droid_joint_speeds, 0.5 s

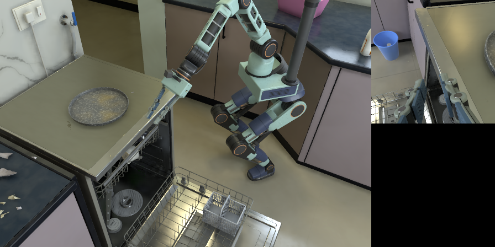R joints -14 32 27 85 127 -25 28, 676 373 744, 68 29 -67, 59 -76 27, 26. Torso joints 142. Camera 814 1288 1539, -21 -71 -67, -96 27 1

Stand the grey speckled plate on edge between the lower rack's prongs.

[0.43, 0.33, 0.32, -0.46, 0.20, -0.11, -0.68, 0.83, 0.000]
